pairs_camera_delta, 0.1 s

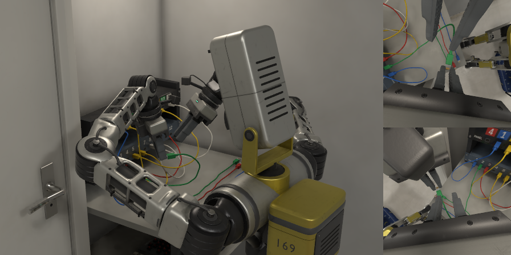R -33 21 1547, -63 76 14, -23 -36 90, 25. L -85 74 1520, 21 87 45, 39 35 -85, 10. Base. Camera 832, 0 -93 -37

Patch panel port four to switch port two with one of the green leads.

R: position x=-1 y=+24 z=-12 rotation rx=+0.1 ry=-8.0 rz=-3.5 | L: position x=+0 y=+0 z=-1 rotation rx=-0.1 ry=+0.0 rz=+0.0 grip=-10 | base forward=+0 left=+0 turn_left=+0.0
